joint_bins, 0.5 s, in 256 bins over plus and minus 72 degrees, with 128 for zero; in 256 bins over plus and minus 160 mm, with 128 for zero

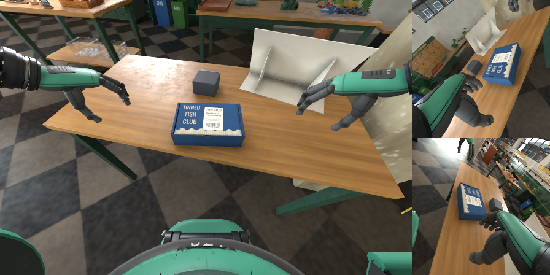R joints 95 101 -76 128 117 -60 -30, 385 -284 1012, 5 7 -100, 60 80 8, 70, tips 15 4 124, 21 89 126, 4 89 126, -13 90 122, -27 88 110. L joints 7 69 19 128 93 -72 -13, 425 259 1005, 10 -10 -99, -68 72 -14, 70, tips 15 -4 125, 21 -89 126, 4 -89 125, -13 -90 122, -28 -92 108. Torso joints 225. Base. Head 0 46. Camera 142 0 1265, 58 0 -81, 0 -100 0

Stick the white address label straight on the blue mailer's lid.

done
